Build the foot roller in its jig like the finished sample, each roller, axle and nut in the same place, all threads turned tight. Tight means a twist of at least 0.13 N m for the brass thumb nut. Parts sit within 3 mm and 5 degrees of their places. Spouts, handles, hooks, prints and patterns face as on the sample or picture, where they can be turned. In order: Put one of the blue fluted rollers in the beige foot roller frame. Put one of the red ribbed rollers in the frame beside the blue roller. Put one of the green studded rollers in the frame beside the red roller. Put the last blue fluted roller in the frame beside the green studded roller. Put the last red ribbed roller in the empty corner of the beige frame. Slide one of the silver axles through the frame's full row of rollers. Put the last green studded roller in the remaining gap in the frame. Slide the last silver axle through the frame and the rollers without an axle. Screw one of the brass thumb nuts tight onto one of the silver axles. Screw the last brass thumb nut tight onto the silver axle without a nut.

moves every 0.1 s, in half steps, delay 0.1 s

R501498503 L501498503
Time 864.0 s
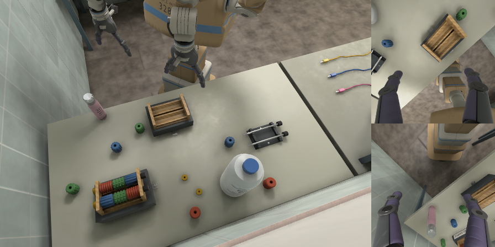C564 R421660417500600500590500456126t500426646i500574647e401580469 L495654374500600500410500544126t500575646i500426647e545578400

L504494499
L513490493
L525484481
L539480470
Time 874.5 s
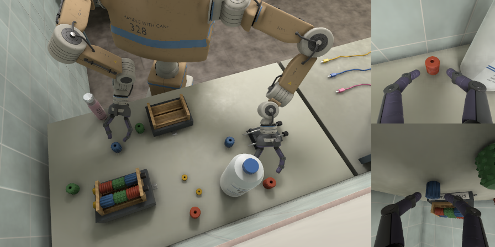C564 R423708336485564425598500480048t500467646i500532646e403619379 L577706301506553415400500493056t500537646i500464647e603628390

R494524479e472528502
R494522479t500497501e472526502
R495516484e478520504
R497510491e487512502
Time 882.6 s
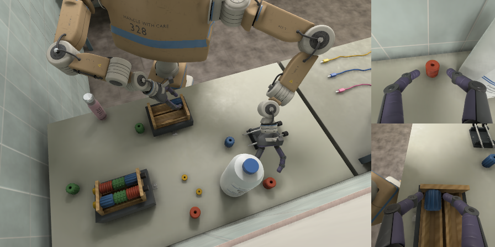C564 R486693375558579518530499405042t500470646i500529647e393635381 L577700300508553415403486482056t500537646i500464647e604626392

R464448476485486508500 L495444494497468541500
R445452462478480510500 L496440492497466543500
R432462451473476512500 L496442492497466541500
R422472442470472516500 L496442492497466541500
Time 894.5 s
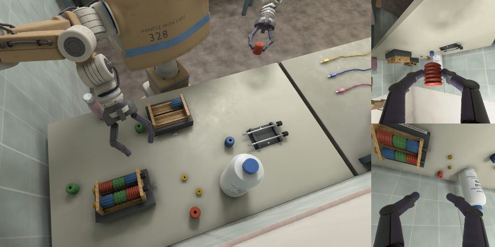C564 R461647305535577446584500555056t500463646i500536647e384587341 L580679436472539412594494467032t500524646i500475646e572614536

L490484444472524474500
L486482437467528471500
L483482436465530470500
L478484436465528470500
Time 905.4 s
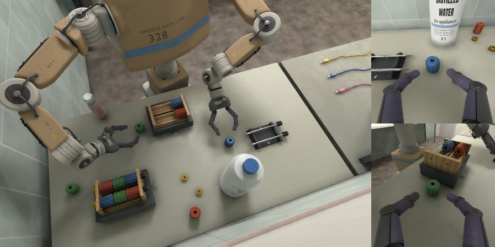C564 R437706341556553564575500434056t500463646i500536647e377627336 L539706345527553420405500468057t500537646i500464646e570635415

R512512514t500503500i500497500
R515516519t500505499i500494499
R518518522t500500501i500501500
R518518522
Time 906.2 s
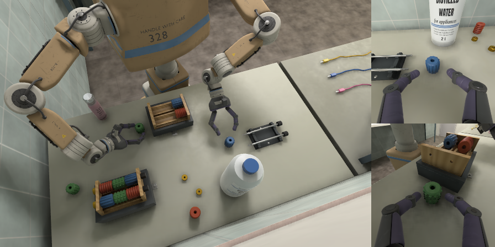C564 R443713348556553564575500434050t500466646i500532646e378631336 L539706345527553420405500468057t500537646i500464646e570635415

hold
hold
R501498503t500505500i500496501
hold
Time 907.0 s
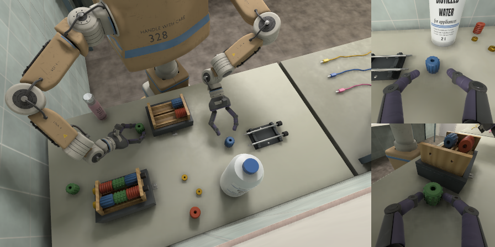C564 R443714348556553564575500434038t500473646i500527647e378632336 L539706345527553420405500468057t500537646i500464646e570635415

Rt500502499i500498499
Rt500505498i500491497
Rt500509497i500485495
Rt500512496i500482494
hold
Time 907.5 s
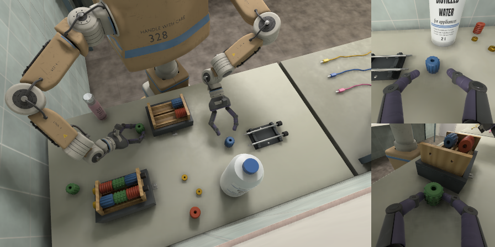C564 R443714348556553564575500434034t500475646i500525646e378632336 L539706345527553420405500468057t500537646i500464646e570635415

Ri500484495
hold
Rt500511497
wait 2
R501488503
R501476503498498499500
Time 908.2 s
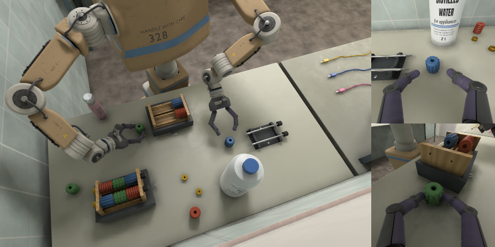C564 R443714348556553564575500434033t500475646i500525646e378632336 L539706345527553420405500468057t500537646i500464646e570635415

R502460501493492496500
R504444499488486490500
R507430498481476486500
R509416497475468480500
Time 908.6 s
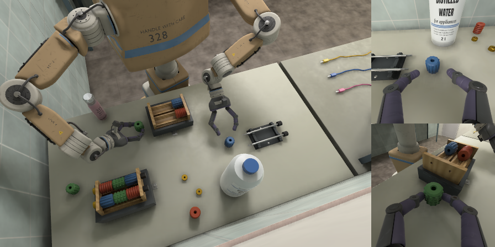C564 R443706348554554564579494438033t500475646i500525646e376628337 L539706345527553420405500468057t500537646i500464646e570635415

R511410497472464476500
R514410496470462476500
R518408497468462475500e510454495
R520410498470462474500e513454492
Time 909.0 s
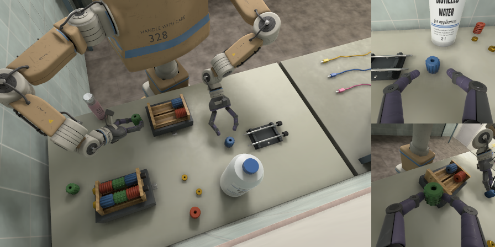C564 R446685346546560565589466468033t500475646i500525646e375616337 L539706345527553420405500468057t500537646i500464646e569635415

R523408499470460474500e520456490
R527412502470460476500e524454491
R529416503470462476500
R534416505470462474500
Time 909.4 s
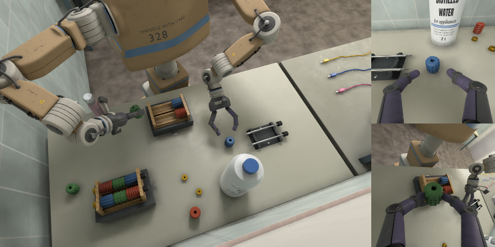C564 R450668345541566563585447501033t500475646i500525646e377609336 L539706344527553420405500468057t500537646i500464646e569635415

R541424509470462474500
R549430511468462475500
R556446516468462475500
R559466521470462474500
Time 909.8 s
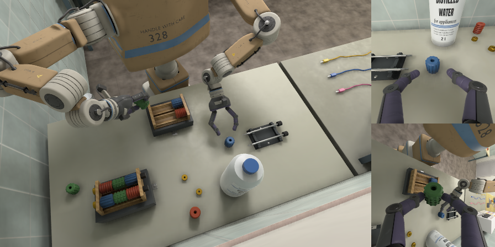C564 R459652346537574557568437538033t500475646i500525646e384599336 L539706345527553420405500468057t500537646i500464646e569635415

R557492524470462474500
R555516526469462473500
R547540525469464473500e524502491
R536560526469464473500
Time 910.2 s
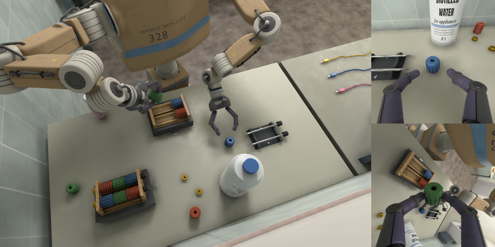C564 R473651351536580549535440572033t500475646i500525646e393595333 L539706345527553420405500468057t500537646i500464646e569635415

R525572527469464473500
R517580524469464473500
R509582519469464473500
R502584520469464473500
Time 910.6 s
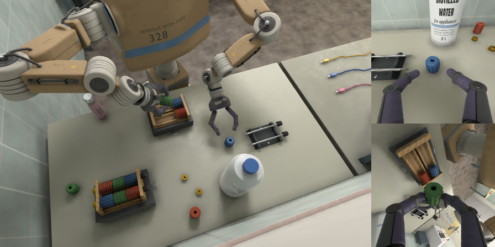C564 R478668355539583540501456590033t500475646i500525646e395602331 L539706345527553420405500468057t500537646i500464646e569635415

R499574516472468476500
R498564514476472482500
R496544511483482486500e501520498
R498528508488488492500
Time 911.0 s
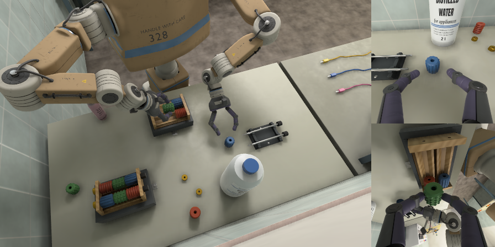C564 R478682358543583534476474593033t500475646i500525646e395608329 L539706345527553420405500468057t500537646i500464646e569635415

R498512506
R501504504499498497500
hold
hold
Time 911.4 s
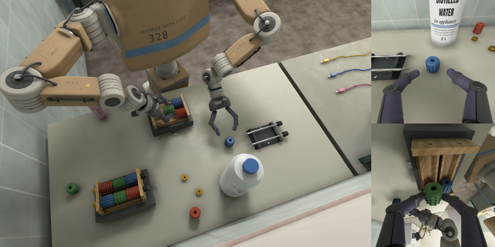C564 R478687358545583533469480593033t500475646i500525646e395610329 L539706345527553420405500468057t500537646i500464646e569635415

hold
R499498504
R499502504
R501508504501500498500
R501516504
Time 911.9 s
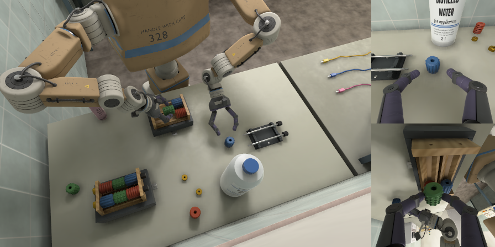C564 R478687358545583533469480593033t500475646i500525646e394610329 L539706345527553420405500468057t500537646i500464646e569635415

R499522504
R501524504501500498500
R503528505
R503526503
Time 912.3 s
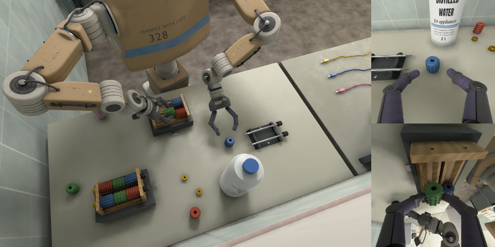C564 R478692359546582534468480593033t500475646i500525646e394614329 L539706345527553420405500468057t500537646i500464646e569635415

R503520503498500499500
R503518505
R503512503
R503506503
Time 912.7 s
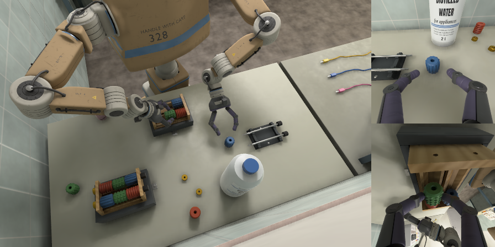C564 R479698359547582533468480593033t500475646i500525646e396617328 L539706345527553420405500468057t500537646i500464646e569635415

R501502503
R501502503t500509498i500488497
Rt500503499i500496499
Rt500499500i500501500
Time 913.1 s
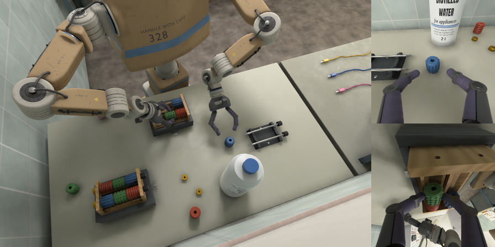C564 R479700359547582533468480593033t500475646i500525646e397618328 L539706345527553420405500468057t500537646i500464646e569635415

Rt500497500i500502500
hold
hold
hold
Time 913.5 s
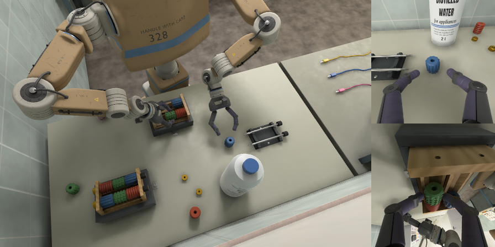C564 R479700359547582533468481593038t500472646i500527646e397618328 L539706345527553420405500468057t500537646i500464646e569635415

hold
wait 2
R499490504 L499496502501496504500
R499480504 L499494502501490511500
R499468502 L501492503503484518500
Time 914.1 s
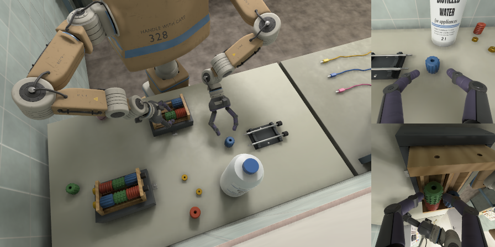C564 R479698359547582533468481593039t500472646i500527646e396618328 L539706344527554421406498466057t500537646i500464646e570636415

R499458497t500499500i500501500 L504490501505478525500
R495452484498504499500 L504488499506472533500
R489448469497508497500 L504488499507468538500
R482454450495514496500 L504488499509466538500
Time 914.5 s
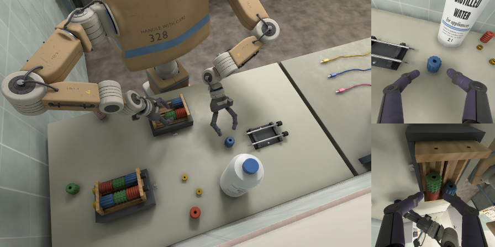C564 R478690356548582531470482594040t500471646i500528646e393614329 L540704344529564428416480449057t500537646i500464646e571645419

R475462433493518496500e454484521 L505488497509466538500
R472470424491520495500 L507488498507466538500
R470476415490522493500 L507488498506464540500
R469482413492522493500 L508490501509464538500
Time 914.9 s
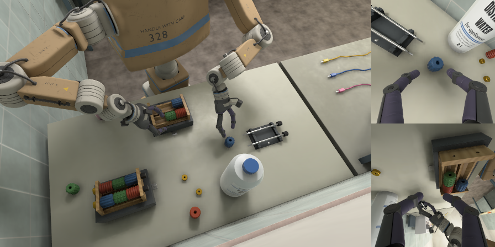C564 R472682340555581519483488598040t500471646i500528646e382611334 L541703343525576440441462428057t500537646i500464646e567651420

R467486412491522495500 L509490499509466538500e496482486
R469490413489522494500 L509490499507468538500e509466486
R469492413489524494500 L511490497507466538500e512460487
R474494425491520495500 L509492499507466538500e513464492
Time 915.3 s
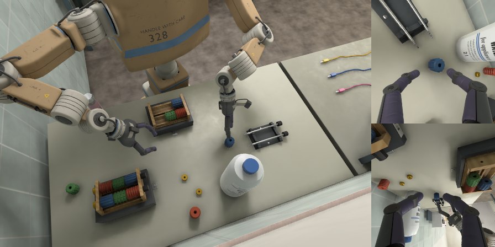C564 R465680317562579502502496600040t500471646i500528646e372613339 L543702343514586451479454413057t500537646i500464646e567646417

R476496436491518495500 L509492499508466540500e516468497
R483496455493514496500 L511492497508466540500e517470499
R489496474496508499500 L511492497507466538500e516472501
R495498488498504499500 L511494499507466538500e516476503
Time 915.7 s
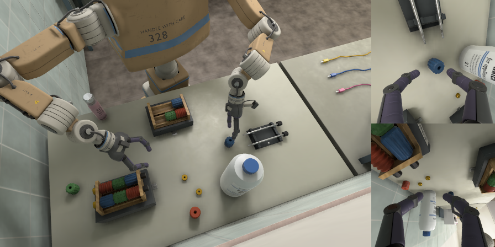C564 R461679306564577493511499599040t500471646i500528646e370614341 L544701342501591458512458410057t500537646i500464646e570641417

L511494499508466540500e515482505
L511494499508468540500e511494506
L511496499506468540500e510502507
L511498499507466538500e506508508
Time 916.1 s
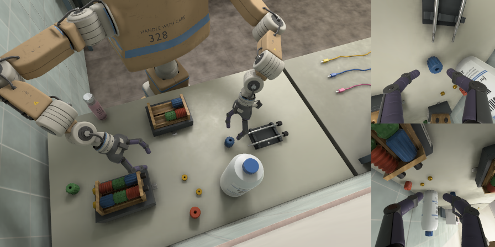C564 R460680304564576492512500599040t500471646i500528646e370615341 L546700341484591461546472416057t500537646i500464646e573638418

R501496504 L511498499507466538500
L508498501508470536500
L508498502506476529500
L506496502504482520500
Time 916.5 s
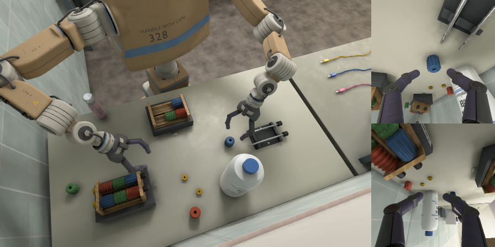C564 R460680305564576492512500599040t500471646i500528646e370614341 L548701340469586460570493429057t500537646i500464646e575640420

L503498503502488513500
hold
L501498504499498502500
hold
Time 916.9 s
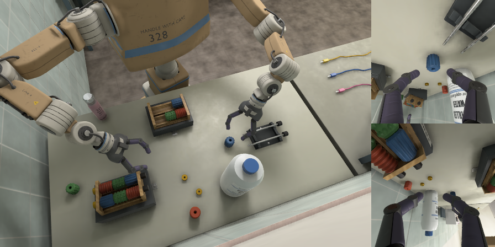C564 R460680305564576492512500599040t500471646i500528646e370614341 L548701340465584459575500434057t500537646i500464646e576641421

hold
L497502501
L496508499t500496500i500506500
L495518496t500497500i500503500
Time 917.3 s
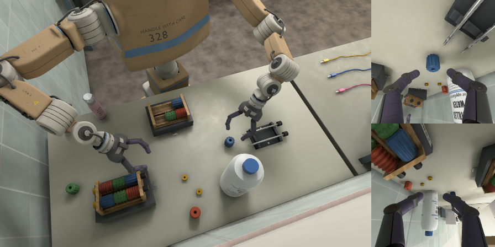C564 R460680305564576492512500599040t500471646i500528646e370614341 L548701339464584459575500434057t500537646i500464646e576642421

L491524495t500496499i500506499
L490528493t500499500i500500501
L490528493i500499500
L489524494
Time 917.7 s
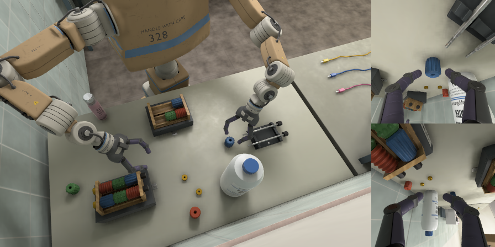C564 R460680304564576492512500599040t500471646i500528646e370614341 L546707337464584459575500434049t500533646i500468647e572643419

L493516496
L496508499
L496502501
L499500504
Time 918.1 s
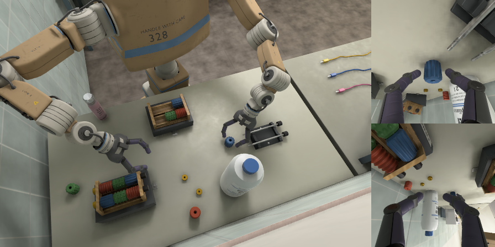C564 R460680304564576492512500599040t500471646i500528646e370614341 L545711335464584459575500434051t500534646i500466646e569644418

hold
Lt500495500i500505500
hold
Lt500495500
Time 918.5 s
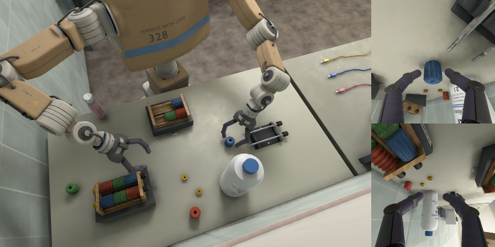C564 R460680305564576492512500599040t500471646i500528646e370614341 L545711335464584459575500434047t500531646i500468646e569644417

Lt500495500i500505500
Lt500495500i500505500
Lt500495500i500505500
Lt500499500i500501500
Lt500496499i500507498
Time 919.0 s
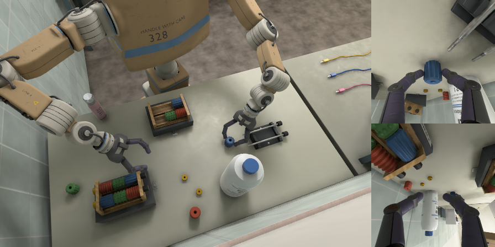C564 R460680305564576492512500599040t500471646i500528646e370614341 L545711335465584459575500434036t500525646i500473647e569644418

Lt500492497i500513496
Lt500489497i500517495
hold
Lt500490497i500515496
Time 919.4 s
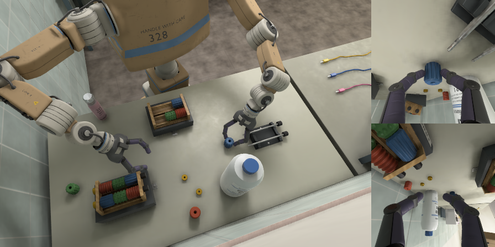C564 R460680304564576492512500599040t500471646i500528646e370614341 L545711335465584459575500434016t500517644i500485643e569644418

Lt500494499i500507499
Lt500501503i500496504
Lt500502503i500496504
Lt500501503i500497504
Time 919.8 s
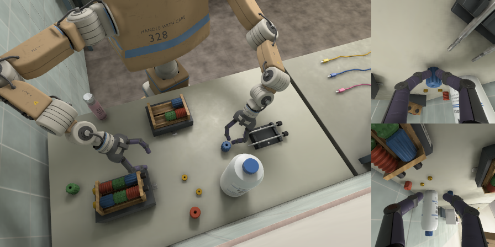C564 R460680305564576492512500599040t500471646i500528646e370614341 L545711335465584459575500434012t500515645i500487645e569644418

Lt500497501i500502502
Lt500495500
Lt500494500i500505500
Lt500495500i500506500
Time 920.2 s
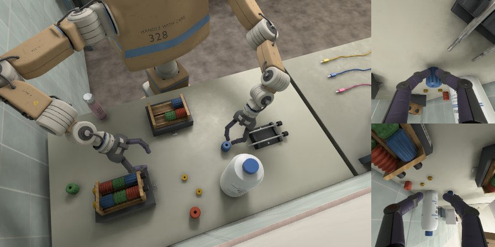C564 R460680305564576492512500599040t500471646i500528646e370614341 L545711335465584459575500434006t500511646i500489647e569644418

Lt500508500i500493500
Lt500521500i500480500
Lt500524500i500476500
hold
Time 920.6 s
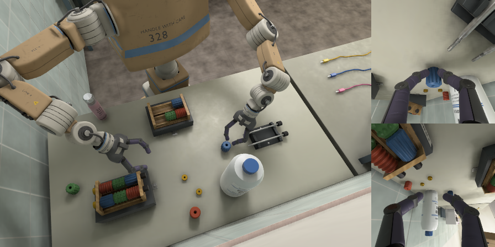C564 R460680305564576492512500599040t500471646i500528646e370614341 L545711335465584459575500434025t500522646i500480647e569644418

hold
hold
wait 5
L499496504
L496496501
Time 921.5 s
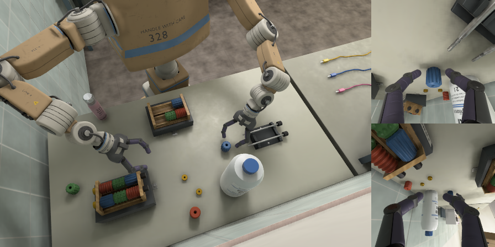C564 R460680305564576492512500599040t500471646i500528646e370614341 L545711335465584459575500434050t500534646i500467647e569644417

L494496498
L491498495
L490498493
L490496493
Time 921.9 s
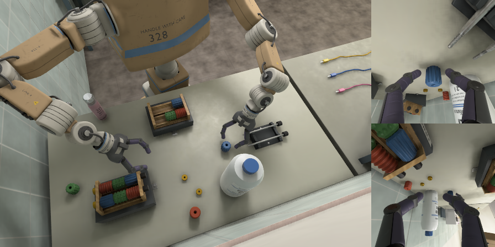C564 R460680305564576492512500599040t500471646i500528646e370614341 L543711333464584459575500434050t500534646i500467647e566643415

L489496494
L489496494
L489496494
L491496495
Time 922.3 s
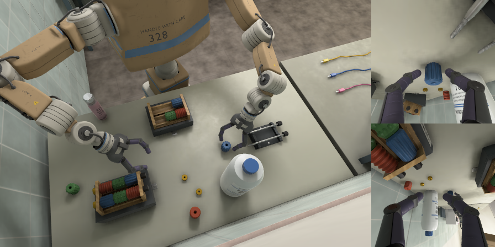C564 R460680305564576492512500599040t500471646i500528646e370614341 L541711331464584459575500434050t500534646i500467647e563641413

L494496498
L495496503
hold
hold
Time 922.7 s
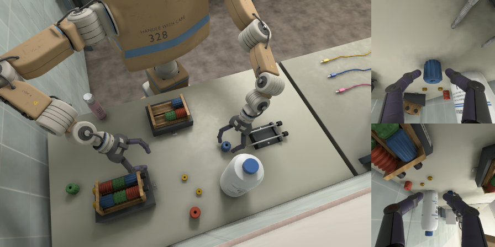C564 R460680304564576492512500599040t500471646i500528646e370614341 L540711329464584459575500434050t500534646i500467647e559639411

L500498506t500495500i500506500
hold
Lt500495500
Lt500494500i500506500
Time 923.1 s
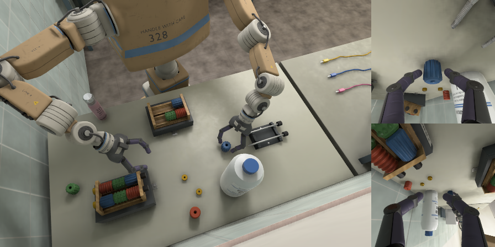C564 R461680305564576492512500599040t500471646i500528646e370614341 L540712329464584459575500434044t500530646i500470647e559639410

Lt500494500i500506500
Lt500494500i500506500
Lt500497499i500506498
Lt500493497i500512496
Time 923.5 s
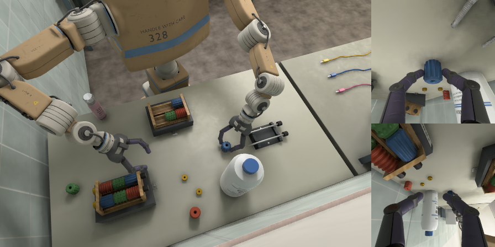C564 R460680305564576492512500599040t500471646i500528646e370614341 L540711329464584459575500434036t500526647i500474648e559639410

Lt500489496i500518494
Lt500488496
Li500518494
hold
hold
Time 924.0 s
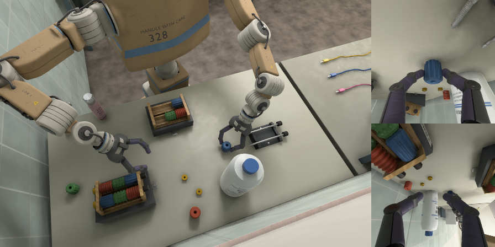C564 R460680305564576492512500599040t500471646i500528646e370614341 L540712329465584459575500434034t500526646i500475647e559639410

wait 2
L499494508
L499488508
L497480510501498503500
L494466513507492504500
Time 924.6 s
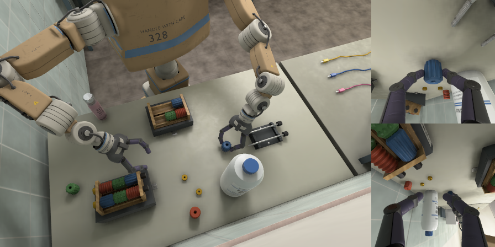C564 R460680304564576492512500599040t500471646i500528646e370614341 L540710329464584459576500435034t500526646i500475647e559639411

L488452517512486508500
L480442525519478512500
L474436530524472516500
L470434535529468520500
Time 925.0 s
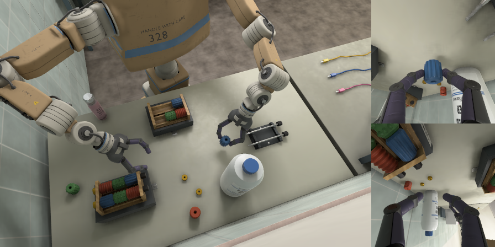C564 R460680305564576492512500599040t500471646i500528646e370614341 L536698333463586465585515449034t500526646i500475647e563635411

L465436537533464523500
L461438536533462523500e493460489
L457438537533464523500e502450494
L456442541535462523500e506452495
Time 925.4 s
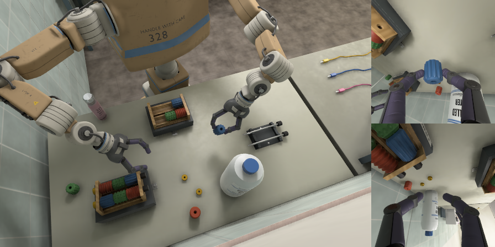C564 R460680304564576492512500599040t500471646i500528646e370614341 L527685340457587474590539481034t500526646i500475647e563628410

L456446541535462523500e506458500
L451450541535464523500e504464499
L447452542535464523500e502476501
L446456539535462523500e501488498
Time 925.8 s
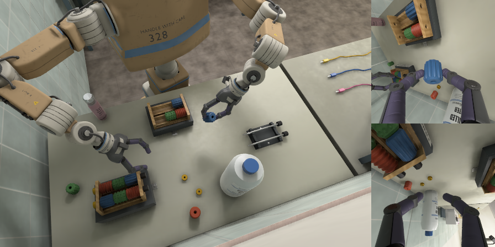C564 R460680305564576492512500599040t500471646i500528646e370614341 L517674348449584482583554518034t500526646i500475647e566621411

L442460536533462523500e504490499
L440464536533464523500e504494501
L438468537533464523500e504502501
L434474536535462523500e503510505
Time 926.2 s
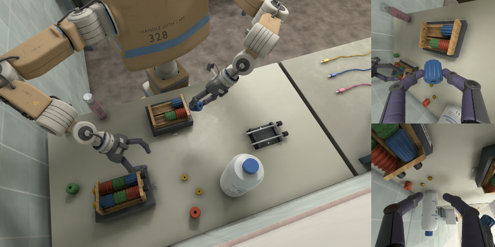C564 R460680305564576492512500599040t500471646i500528646e370614341 L505667354441580486566557548034t500526646i500475647e567620411

L433482533535462523500e501514503
L433490531533462523500e501522503
L433500527533462523500e497530501
L435510521533462523500e491544501
